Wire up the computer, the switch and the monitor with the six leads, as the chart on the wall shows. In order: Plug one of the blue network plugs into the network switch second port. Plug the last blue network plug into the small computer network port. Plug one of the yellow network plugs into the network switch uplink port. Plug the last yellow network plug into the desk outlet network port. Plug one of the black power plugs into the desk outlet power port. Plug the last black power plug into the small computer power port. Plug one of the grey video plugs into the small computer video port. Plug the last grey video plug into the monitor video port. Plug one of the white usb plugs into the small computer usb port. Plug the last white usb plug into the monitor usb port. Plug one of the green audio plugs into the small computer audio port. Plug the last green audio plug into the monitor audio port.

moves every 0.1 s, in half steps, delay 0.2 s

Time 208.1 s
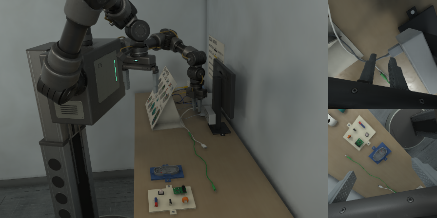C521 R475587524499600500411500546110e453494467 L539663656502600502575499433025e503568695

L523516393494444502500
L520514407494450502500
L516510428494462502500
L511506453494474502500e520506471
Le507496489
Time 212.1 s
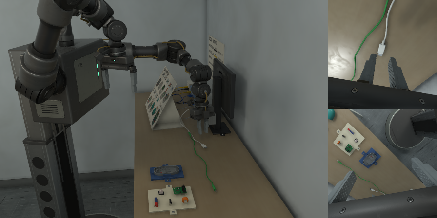C521 R455587529500600500411500546110e433494471 L540671597504599490592500539025e512578654

L501554494
L501540497
L501526497
L499514498
hold
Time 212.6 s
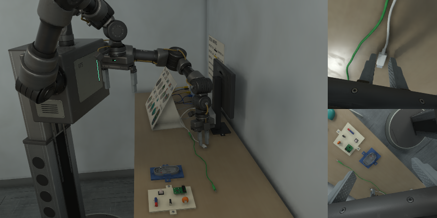C521 R455587529500600500411500546110e433494471 L541685596504599490592500538025e512587650

L500500500
L500500500500500500475
hold
hold
hold
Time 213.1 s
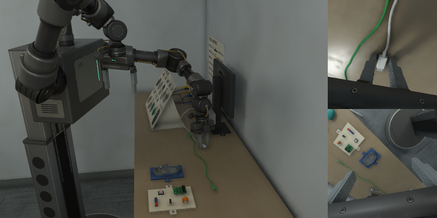C521 R455587529500600500411500546110e433494471 L541687596505599490592500538021e511588649

hold
hold
L501478502
L500452504
L501420513
L498400527500498500500e498436539
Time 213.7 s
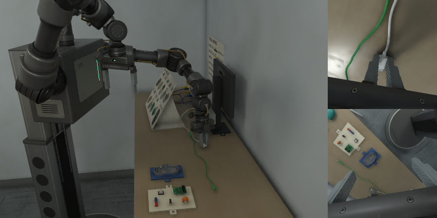C521 R455587529499600500411500546110e433494471 L541684596505599490592500538015e511588650

L498392553501492502500e486430561
L494402577499486503500e480436577
L494424599499472503500e467454590
L491452605500458500500e459470589
L492482592500444500500
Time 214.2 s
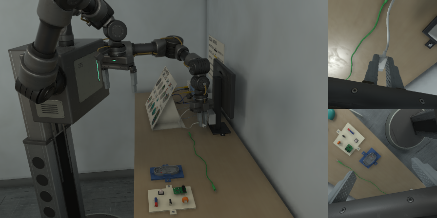C521 R455587529500600500411500546110e433494471 L541661608505599490590500545015e509573662

L496504573500434500500
L500520557500430500500
L501526554500430500500
L500522557500430500500
L499514562500430500500
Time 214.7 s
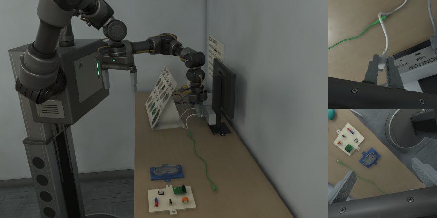C521 R455587529500600500411500546110e433494471 L540659627510599494556500583015e502572679

L497510559500434500500
L496510550499440498500e481502526
L500516538502456499500
L508524524502470499500
L515530512500484500500
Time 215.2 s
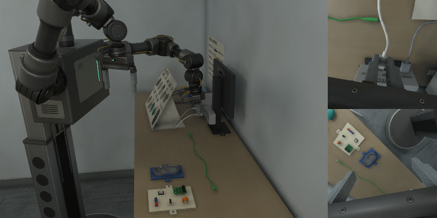C521 R455587529500600500411500546110e433494471 L540663640512599499507500600015e497575686

L519532507
L512520504500498500500
hold
L499500498
hold
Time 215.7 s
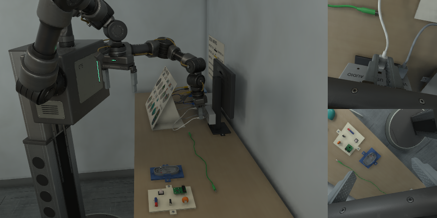C521 R455587529500600500411500546110e433495471 L543669644512599501492500600015e497578685

hold
L502500499
L504500500
L507500500
L509498499
L512498500
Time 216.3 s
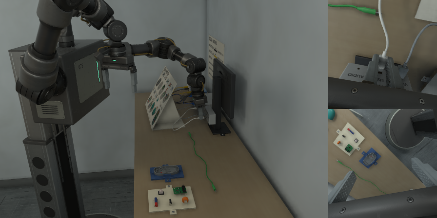C521 R455587529500600500411500546110e433495471 L543669644512599501492500600015e497578685

L512500500
L511500503
L514500500
L517500501
L520500502
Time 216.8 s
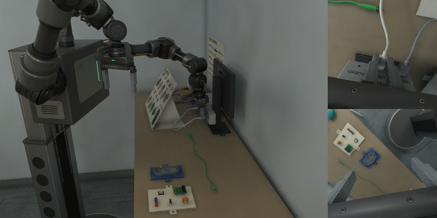C521 R455587529500600500411500546110e433495471 L545669644511599501492500600015e498578683

L522500501
L524500501
L522500501
L525500503
L530500502
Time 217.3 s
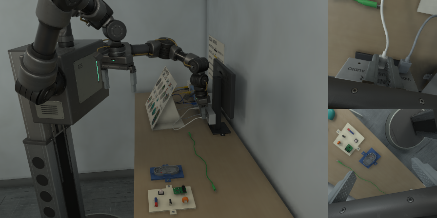C521 R455587529500600500411500546110e433495471 L547669644510599501492500600015e499578682

L506504501500500500500
hold
hold
hold
hold
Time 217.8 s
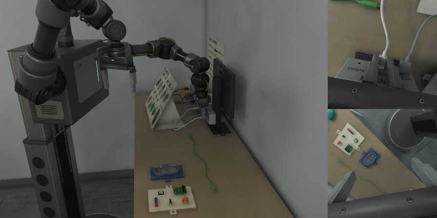C521 R455587529500600500411500546110e433495471 L547669644509600501493499600015e500578681

hold
L503502501500500500500
hold
hold
hold
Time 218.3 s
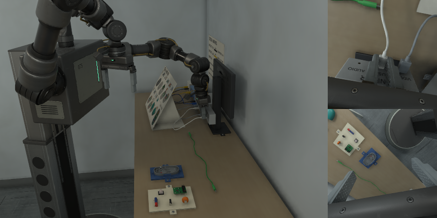C521 R455587529500600500411500546110e433495471 L547669644509600501493499600015e500578681

hold
L500500500
hold
hold
hold
hold
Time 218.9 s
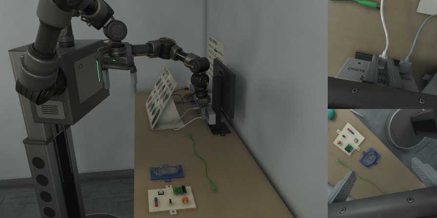C521 R455587529500600500411500546110e433495471 L547669644509600501493499600015e500578681

hold
hold
hold
L500500500500500500510
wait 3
L500496500
L500484500500502500500
L499472498500506500500
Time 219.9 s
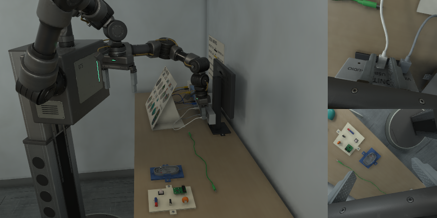C521 R455587529500600500411500546110e433495471 L547669644509600501492499600025e500578682

L491468494500518500500
L483472487500532500500
L477484482499548503500
L473498479499560503497
L472510478501568502500
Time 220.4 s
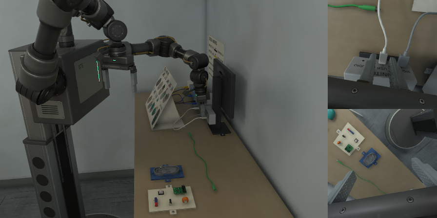C521 R455587529499600500411500546110e433495471 L546664643509600500501500600025e499575683

L471514476501572502500e500496500
L468514475502572503500
L470512474501572502500
L468510475501574502500
L468510475502574503500
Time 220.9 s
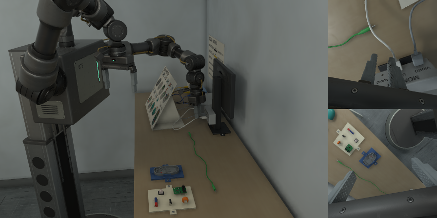C521 R455587529500600500411500546110e433495471 L538665637506600497558499582022e498574684

L466504476505572504497
L469502477507568503500
L475500483507558503500e516488480
L480502487507544503500
L489500493504526502500
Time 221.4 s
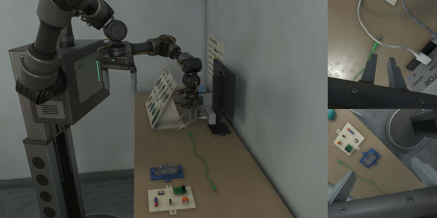C521 R455587529499600500411500546110e433495471 L531667632502600497593500537022e500575681

hold
hold
hold
hold
hold
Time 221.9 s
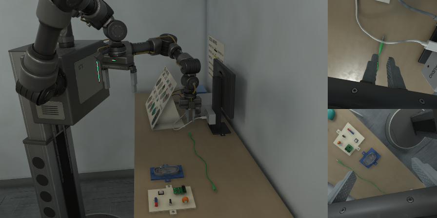C521 R455587529500600500411500546110e432495471 L528667630500600500599500512019e502573679

L497522499
L494544499
L494562499
L497566499
L499564498
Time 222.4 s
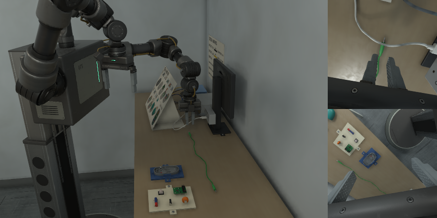C521 R455587529500600500411500546110e432495471 L527672630500600500599500512019e502576678

L499554498
L497540499
L498526501
L500514500
hold
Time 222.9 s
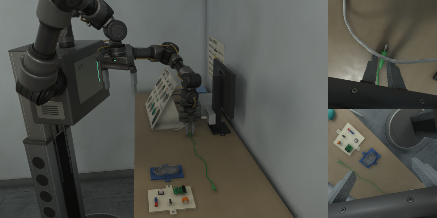C521 R455587529500600500411500546110e432495471 L526686630499600500599501512019e503584676

hold
L500500500500500500481
hold
hold
hold
hold
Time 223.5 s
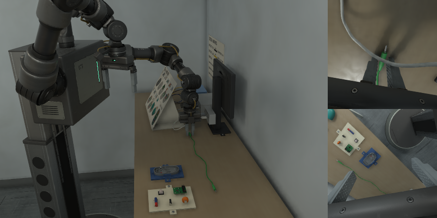C521 R455587529500600500411500546110e432495471 L527687630500600500599500512011e503585675

hold
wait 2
L504480491500502500500
L505458482500504500500e510470489
L513432483500506500500
L516420492500510500500
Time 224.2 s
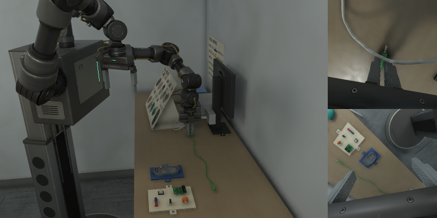C521 R455587529499600500411500546110e432495471 L527685629500600500599500511009e503585675

L521422508500512500500
L522432527500514500500
L524444546500518500500
L526452564500524500500
L523464582500536500500
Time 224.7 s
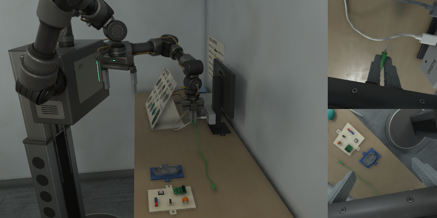C521 R455587529499600500411500546110e433495471 L532667630500600500600500502009e503574676

L520474599500546500500
L512488609502558499500e462482548
L506500610502566499500
L502512600502570499500
L497518589500572500500
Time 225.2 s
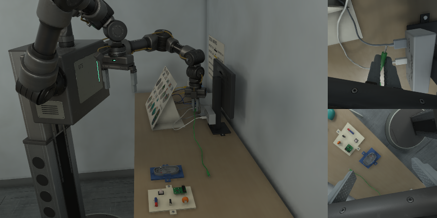C521 R455587529499600500411500546110e433495471 L537660650500600500595500470009e495568688

L495526579502572499500
L494532573502572499500
L493532571502570499500
L494526573501570497500
L492520566501564497500
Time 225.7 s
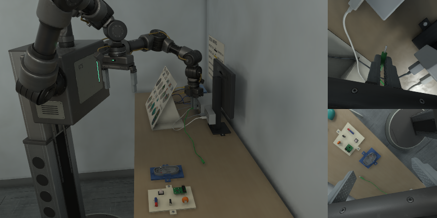C521 R455587529500600500411500546110e432495471 L536666674500600500556500417009e488569696

L491518557500558500500
L498522542500542500500
L507528526502526499500
L513532513502514499500
L518530505
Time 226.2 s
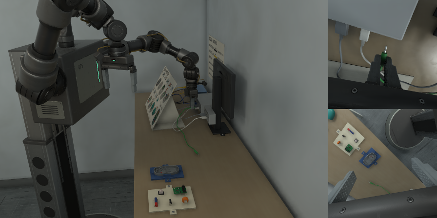C521 R455587529500600500411500546110e432495471 L535672688501600500512500401009e483571701

L511520503
hold
L500500500
hold
hold
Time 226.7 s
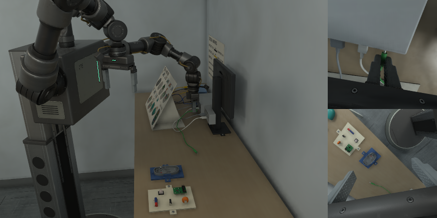C521 R455587529499600500411500546110e432495471 L538677689501600500508500400009e486574698

L502498499
L504498500
L507498500
L508498502
L510500501
L509500499
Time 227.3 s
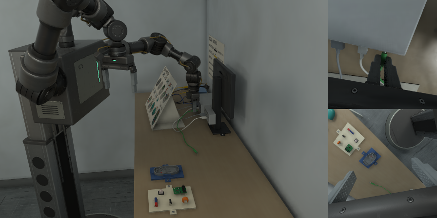C521 R455587529500600500411500546110e432495471 L539677689501600500508500400009e487574698

L509500499
L510498501
hold
hold
L506500501
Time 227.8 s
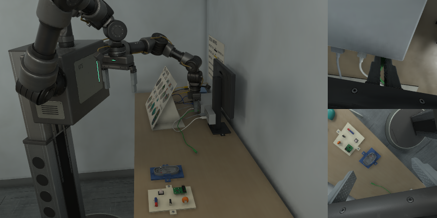C521 R455587529500600500411500546110e432495471 L540677689501600500508500400009e488575696

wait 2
L507500500
L510500501
L513500501
L514500500
L517500501
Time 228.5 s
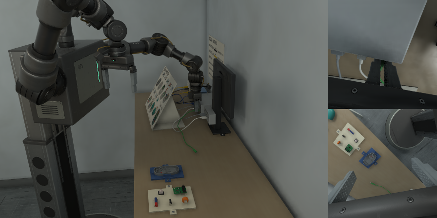C521 R455587529500600500411500546110e432495471 L541677689501600500508500400009e489575695

L520500502
L523500502
L525500503
L523500502
L528500503
